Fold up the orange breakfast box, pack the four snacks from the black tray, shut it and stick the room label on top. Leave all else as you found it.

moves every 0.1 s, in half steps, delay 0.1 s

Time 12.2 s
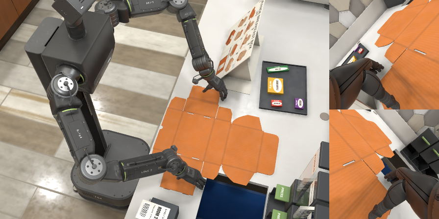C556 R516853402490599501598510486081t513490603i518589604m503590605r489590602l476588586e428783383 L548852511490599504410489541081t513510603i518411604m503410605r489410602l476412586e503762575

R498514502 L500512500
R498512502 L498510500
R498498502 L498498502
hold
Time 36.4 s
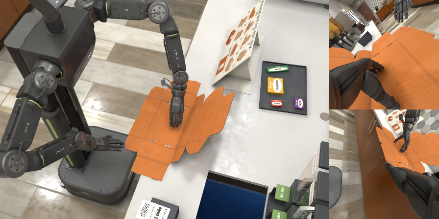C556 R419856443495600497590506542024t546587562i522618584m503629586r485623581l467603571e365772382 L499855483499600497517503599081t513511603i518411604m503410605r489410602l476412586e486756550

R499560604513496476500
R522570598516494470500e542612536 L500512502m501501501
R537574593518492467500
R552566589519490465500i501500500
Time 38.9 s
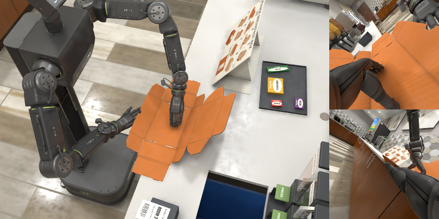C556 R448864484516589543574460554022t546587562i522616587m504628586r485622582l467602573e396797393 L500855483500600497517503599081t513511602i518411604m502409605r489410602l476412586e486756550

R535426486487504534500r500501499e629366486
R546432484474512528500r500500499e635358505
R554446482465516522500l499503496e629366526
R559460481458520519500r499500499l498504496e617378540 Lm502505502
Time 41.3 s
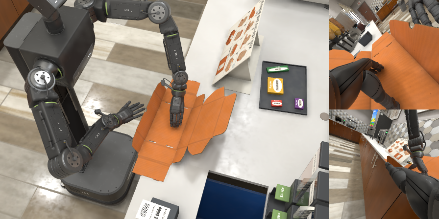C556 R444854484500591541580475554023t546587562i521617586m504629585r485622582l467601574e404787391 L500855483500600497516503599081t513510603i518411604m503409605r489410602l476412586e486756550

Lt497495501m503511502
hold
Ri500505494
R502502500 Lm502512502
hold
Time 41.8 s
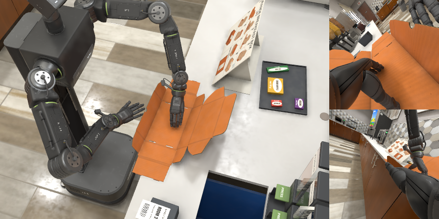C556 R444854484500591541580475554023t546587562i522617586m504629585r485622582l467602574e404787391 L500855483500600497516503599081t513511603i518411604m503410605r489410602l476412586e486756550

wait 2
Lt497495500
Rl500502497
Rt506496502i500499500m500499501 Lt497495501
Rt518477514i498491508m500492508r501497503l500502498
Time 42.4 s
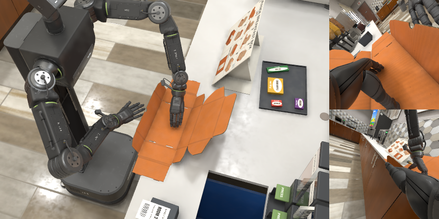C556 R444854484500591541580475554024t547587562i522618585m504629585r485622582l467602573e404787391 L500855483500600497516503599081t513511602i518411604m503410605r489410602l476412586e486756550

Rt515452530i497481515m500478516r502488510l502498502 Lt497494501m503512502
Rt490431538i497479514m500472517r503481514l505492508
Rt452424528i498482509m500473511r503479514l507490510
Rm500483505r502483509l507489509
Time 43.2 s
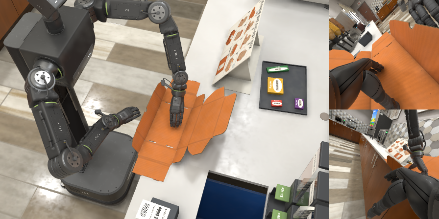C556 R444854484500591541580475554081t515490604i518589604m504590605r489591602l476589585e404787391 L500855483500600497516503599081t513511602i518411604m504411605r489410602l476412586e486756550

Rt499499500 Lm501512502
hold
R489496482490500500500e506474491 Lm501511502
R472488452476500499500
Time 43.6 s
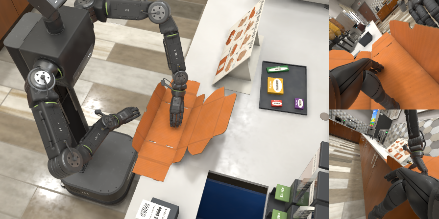C556 R444854484500591540580476554081t513489603i518589604m504590605r489590602l476588586e404786390 L500855483500600497516503599081t512511602i518411604m504411605r489410602l476412586e486756550

R457482425462500499500
R450480409453500499500e464430465 Lm501511503
R447480403453500501500e436442463
R446482398453502501500e407456464
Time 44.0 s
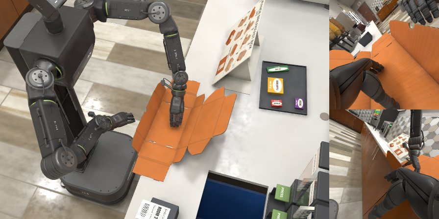C556 R437852469502598519580488558081t513489603i517589604m504590605r489590602l476588586e398775385 L500855483500600496517504599081t512510603i518411604m504411606r489410602l476412586e486756550

R451482395463500503500e380460467 L497514504
R456484388473500501500e362456476 Lm501511502
R463486383486500501500e350454488
R470486380492500500500e352450498
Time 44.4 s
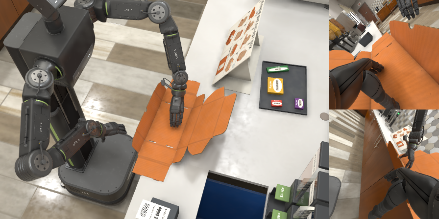C556 R429849451501600502581498559081t513489603i517589604m504590605r489590602l476588586e377768380 L500855483500600496517504599081t512510603i518411604m504411606r489410602l476412586e486756550

R495492409 Lt498495501m501510501
R530502461
R560508495
R577510504
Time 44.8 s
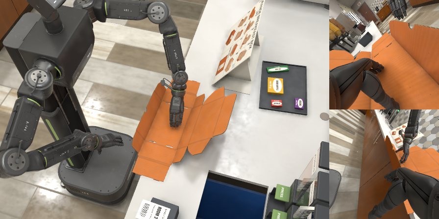C556 R431849440501600500581499559081t513489603i517589604m504590605r489590602l476588586e370766380 L499855483500600496517504599081t512511603i518411604m503411605r489410602l476412586e486756550

R579504491
R577498472 Lm501509502
R575492467 Lt498495501
R581488472e559484501
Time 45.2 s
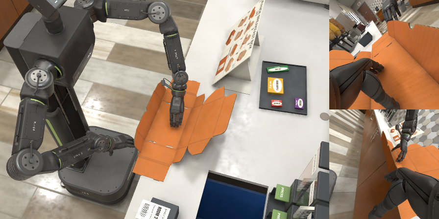C556 R444849437500600500581500559081t513489603i517589604m504590605r489590602l477588586e379766380 L500855483500600496517504599081t512510603i518411604m504411605r489410602l476412586e486756550

R583488491 Lm501508502
R586486508
R578486531
R568488551m499501500 Lt499495501
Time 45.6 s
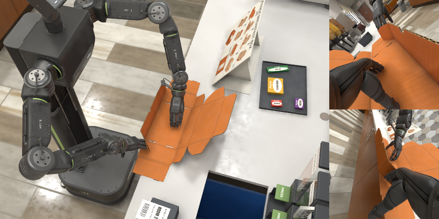C556 R457847437500600500581500559081t513489603i517589604m504589605r489590602l476588586e391765381 L500855483500600496517504599081t512510603i518411604m504411605r489410602l476412586e486756550

R552496569
R536504580 Lm500508501
R515512584
R490516584i501503499
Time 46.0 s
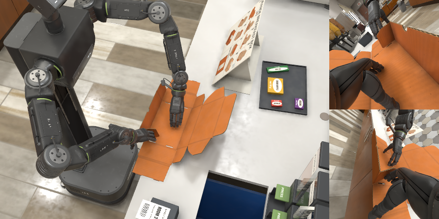C556 R464848448500600500581500559081t513489603i517587605m503590605r489590602l476588586e402770384 L500855483500600497517503599081t512510603i518411604m504411605r489410602l476412586e486756550

R480514565i501503499 Lm500507502
R482508539i502503499
R501498496
R518488448
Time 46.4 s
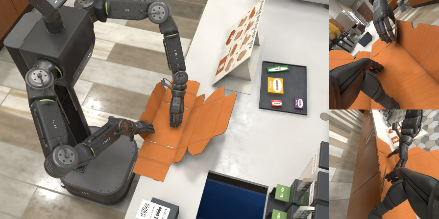C556 R462849456501600500581499559081t513489603i518590604m503590605r489590602l476588586e404774386 L500855483500600497517503599081t512510603i518411604m503411605r489410602l476412586e486756550

R521482410500502500500e470446478 Lm501507502
R507482389500504500500e452442475 Lt500496501
R500486382500510500500i499499501e442448475
R505490379500516500500e450460482
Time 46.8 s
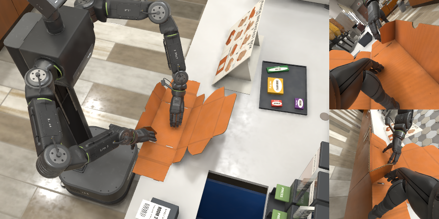C556 R464847440501600500582499557081t513489603i518591604m503590605r489590602l476588586e397766382 L500855483500600497517503599081t513510603i518411604m504411605r489410602l476412586e486756550

R526494385500518500500
R553498392500518500500e498480498
R573498402500516500500i500501500e522490504
R586500410500516500500e537500509
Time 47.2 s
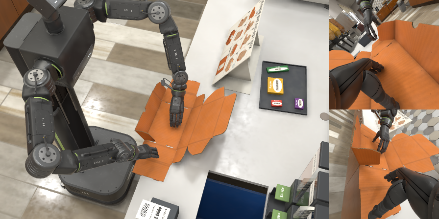C556 R470846421501600501587499549081t513489603i518588605m503590605r489590602l476588586e395762381 L500855483500600496517503599081t512510603i518411604m503411605r489410602l476412586e486756550

R597502427500512500500
R608508447 Lm500506502
R617512463 Lm500506501
R621514474498502500500
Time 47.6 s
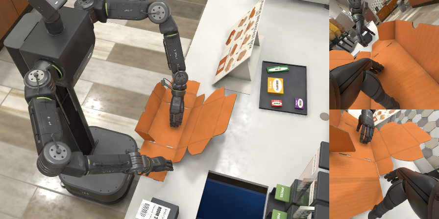C556 R487847410500600501589499545081t513489603i518589604m503590605r489590602l476588586e405765385 L500855483500600496517504598081t512510603i518411604m503411605r489410602l476412586e486756550

R606514498498500500500
R582512532498498500500
R548510560498496498500e555508535 Lm500505502
R517506570498496498500e535492521
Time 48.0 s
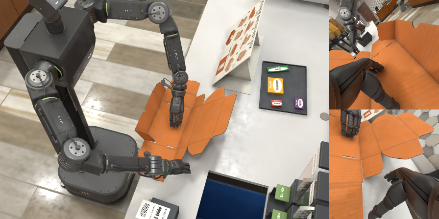C556 R501849411500600501589500545081t513489603i518589604m503590605r489590602l476588586e415770390 L500855483500600497517503598081t513510603i518411604m503411605r489410602l476412586e486756550

R483502556e511478504
R450498527e479472482
R432492518500502500500
R423490530e459468472 Lt500496500
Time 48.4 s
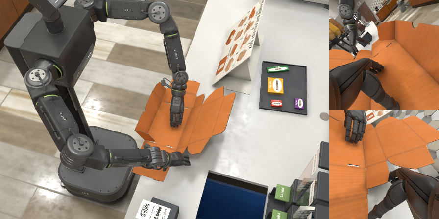C556 R499849418501600500589499546081t513489603i517590604m503590605r489590602l476588586e418767392 L500855483500600497517503598081t513510603i518411604m503411605r489410602l476412586e486756550

R433488553502504502500e467476480
R448490572e481496490 Lt501497500
R468490584i502499500e496510499
R485492591500504500500e511520508
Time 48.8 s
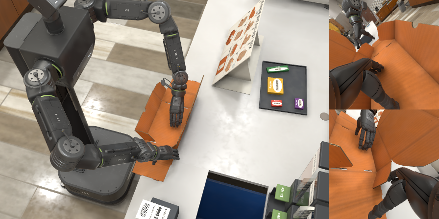C556 R488847428501600500590499544081t513489603i517588604m503590605r489590602l476588586e412763388 L500855483500600497517503598081t513510602i518411604m503410605r489410602l476412586e486756550

R499498591500508500500
R514504590500516500500
R529512583500522500500i502503499
R545518574500528500500m501501500
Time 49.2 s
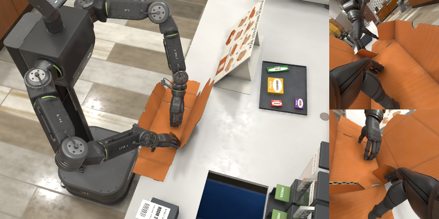C556 R489847442500600500593500537081t513489603i518587604m503589605r489590602l476588586e416769391 L500855483500600497517503598081t513510602i518411604m503410605r489410602l476412586e486756550

R545518555500526498500
R531512532i500501500
R498500500500500498500i499500501
R466486467500480500500m501502500
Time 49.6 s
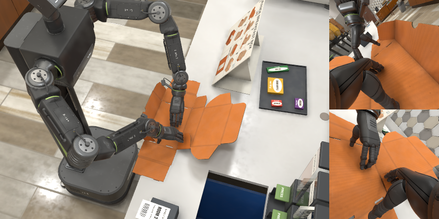C556 R494849449501600500596499527081t513489603i519590604m503589606r489590602l476588586e421775396 L500855483500600497517503598081t513510602i518411604m504410605r489410602l476412586e486756550

R451480436500470500500 Lt501497501
R453482414500470500500m500501499e453438459
R454484408500478500500e445440459
R446486410
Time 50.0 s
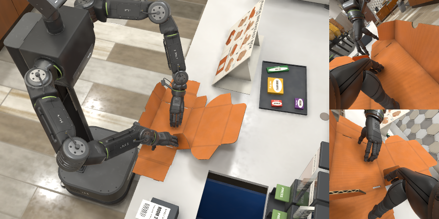C556 R487847437501600500591499542081t513489603i518587605m504590605r489590602l476588586e413766389 L500855483500600496517503598081t513510602i518411604m503411605r489410602l476412586e486756550

R432488418 Lm500505501
R423490422500498502500
R436492439
hold
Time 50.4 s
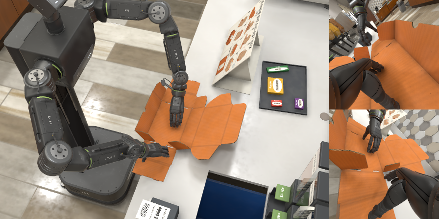C556 R475845424501600500590499544081t513489603i518587605m504590605r489590602l476588586e399762383 L500855483500600497517503598081t513510602i518411604m503411605r489410602l476412586e486756550

R484498487
hold
Lm501504502
R500498500500500500500
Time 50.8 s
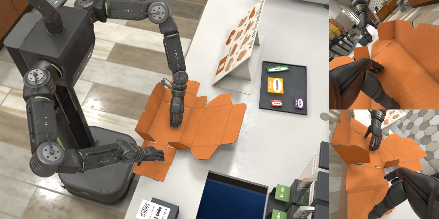C556 R473845422501600500590499544081t513489603i518587605m504590605r489590602l476588586e397761382 L500855483500600497517503598081t513510602i518411604m504411605r489410602l476412586e486756550

hold
hold
R500500502 Lm500504502
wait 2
Lm500504501
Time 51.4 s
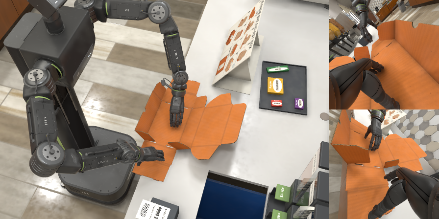C556 R473845422501600500590499544081t513489603i518587605m504590605r489590602l476588586e397761382 L500855483500600496517504598081t513510603i518411604m504410606r489410602l476412586e486756550

hold
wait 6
R502500502
R501500506500498500500
R502502511502496500500e506512503
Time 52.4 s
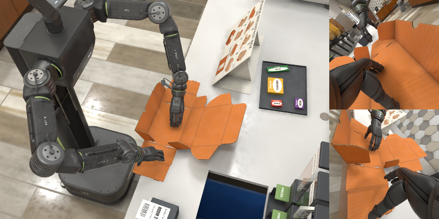C556 R473845422501600500590499544081t513489603i518587605m504590605r489590602l476588586e397761382 L500855483500600497517503598081t513510603i518411604m504410605r489410602l476412586e486756550

R503504515502494500500e500522502 Lm499504501
R505504517502494502500e497536504
R504504521504492503500e495540503
R504504521504490503500e491548504
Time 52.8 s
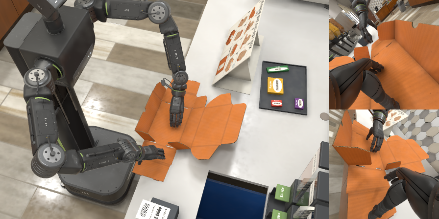C556 R474845424500600501588500547081t513489603i518587605m504590605r489590602l476588586e397764382 L500855483500600497517503598081t513510603i518411604m503410605r489410602l476412586e486756550

R500506520506488503500m500499501e487554506 Lm500504502
R497504516507486503500e478558506
R492502511510484502500e470564509
R486500501512484502500e462562509
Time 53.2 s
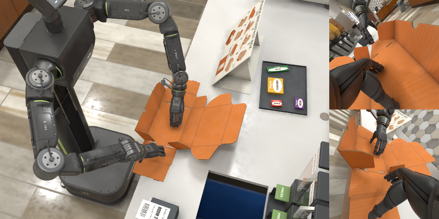C556 R474846428497600505584499554081t513489603i518587605m504589605r489590602l476588586e394775383 L500855483500600497517503598081t513510603i518411604m503410605r489410602l476412586e486756550

R479498492514484501500e455560510
R471496480516482499500e447556510
R465492469517482497500e441552511
R459488458518482493500e435548512
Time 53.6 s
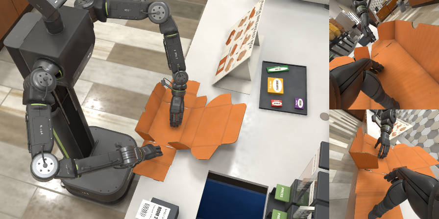C556 R469845425497599513578494562081t513489603i518587605m504589606r489590602l476588586e385784385 L500855483500600497517503598081t513510603i518411604m503410605r489410602l476412586e486756550

R453484448516482491500e430540513
R446482441515484487500e428532513
R441478436513484484500e428522513
R439476434512486482500e430516513
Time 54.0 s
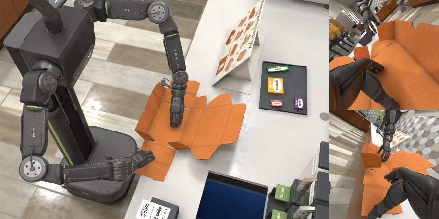C556 R461842417502598522571483568081t513489603i518587605m504589606r489590602l476588586e373790387 L500855483500600497517503598081t513510603i518411604m503410605r489410602l476412586e486756550

R440472432508486479500e435510512 Lt502497501
R441470434506488479500e441504511
R446470439504488480500e447500510
R451470448501490482500e456496508
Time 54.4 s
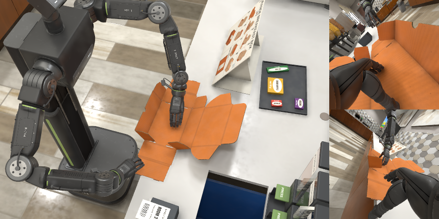C556 R451838406512596527563472572081t513489603i518587605m504589606r489590602l476588586e362790389 L500855483500600496517503598081t513510603i518411604m503411605r489410602l476412586e486756550

R458472455501492484500
R466476465501494486500 Lm500503501
R474482475500496490500
R485488485499496494500
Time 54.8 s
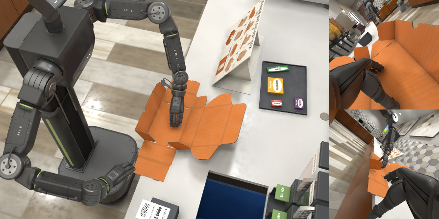C556 R445833399519594528557466575081t513489603i518587605m504589606r489590602l476588586e357789390 L500855483500600497517503598081t513510603i518411604m503411605r489410602l476412586e486756550

hold
hold
hold
hold
Lm499503501
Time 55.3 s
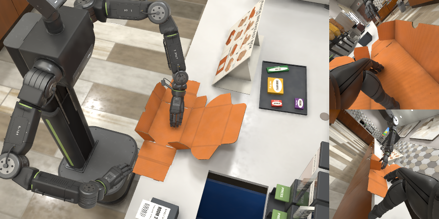C556 R444833398520594528556466575081t513489603i518587605m504589606r489590602l476588586e356789390 L500855483500600497517503598081t513510603i518411604m503411605r489410602l476412586e486756550

R500504502
R500528502
R500556502 Lm500502501
R500578502
R500586500500500498500
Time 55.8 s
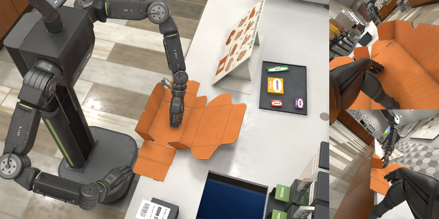C556 R444838398520594528556466575081t513489603i518587605m504589606r489590602l476588586e357791391 L500855483500600497517503598081t513510603i518411604m503410605r489410602l476412586e486756550

R496598499510500492500e523558531
R494610499519500485500e533560533
R492616500524500480500e545556531
R495612503524502482500e554550526 Lm499502502
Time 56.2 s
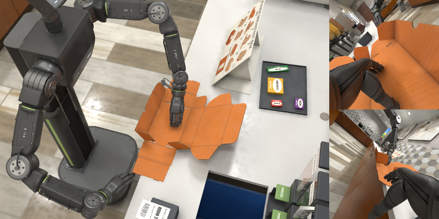C556 R443857397526589537553455572081t513489603i518587605m504589606r489590602l476588586e362803397 L500855483500600497517503598081t513510603i518411604m503410605r489410602l476412586e486756550

R505592519515502487500e549538521
R514568535e535530519
R523540551e515520517
R525514560e500514510
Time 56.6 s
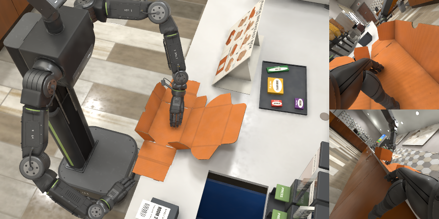C556 R445870402532585542551447568081t513489603i518587605m504589606r489590602l476588586e369808400 L500855483500600497517503598081t513510603i518411604m503410606r489410602l476412586e486756550

R521476549
R514442531
R510418520500498500500
R511408518500496500500m500501499
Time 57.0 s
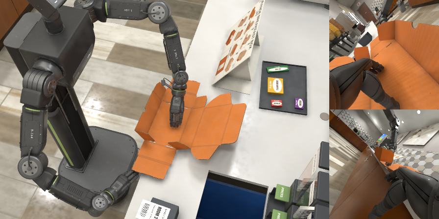C556 R448864408532585542551448568081t513489603i518587605m504589606r489590602l476588586e365806399 L500855483500600497517503598081t513510603i518411604m503410606r489410602l476412586e486756550

R514408525502492500500 Lm500502501
R516412532502490500500m500502499
R519416542502486500500
R523420549500484500500
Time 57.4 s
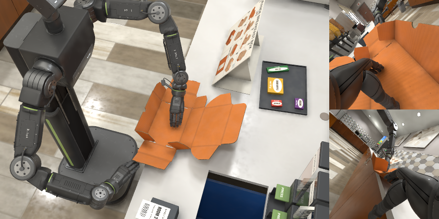C556 R451849413529585543547448571081t513489603i518587605m503589605r489590602l476588586e363800395 L500855483500600497517503598081t513510603i518411604m503410605r489410602l476412586e486756550

R526426556500482500500
R529434562502480498500 Lm499502500
R532444569504480499500
R533454575505482497500m500502500
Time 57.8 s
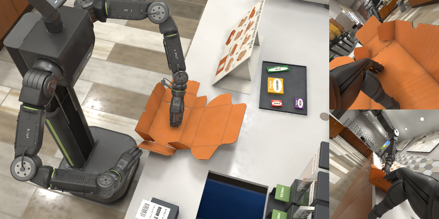C556 R454839421525585546541448575081t513489603i518587605m503589605r489590602l476588586e365798393 L500855483500600497517503598081t513510603i518411604m503410605r489410602l476412586e486756550

R534462580507484497500
R535470584507484497500
R535482586509486496500 Lm500502502
R533490586509488496500
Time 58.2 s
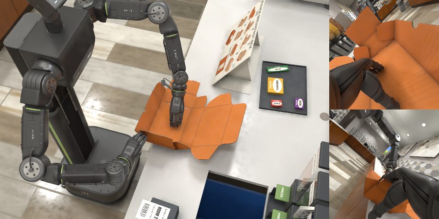C556 R461833436521583552532444577081t513489603i518587605m503590605r489590602l476588586e374803395 L500855483500600497517503598081t513510603i518411604m503410605r489410602l476412586e486756549

R523496561
R508498532
R489500496500502500500e487490492
R469500470498504502500
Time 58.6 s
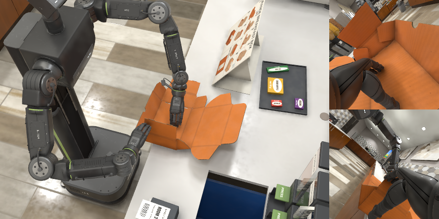C556 R463832443521581555529442576081t513489603i518587605m503590605r489590602l476588586e377806397 L500855483500600497517503598081t513510603i518411604m504410605r489410602l476412586e486756550

R456500455496504501500
R450498452496504501500
R444492461496504501500
R441482477 Lm499502501
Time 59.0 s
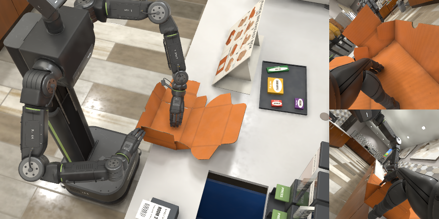C556 R455832435522582552531443576081t513489603i518587605m503591605r489590602l476588586e368800393 L500855483500600497517503598081t513510603i518411604m504410605r489410602l476412586e486756550

R436476492m500499500
R438472503
R454480506
R477488504
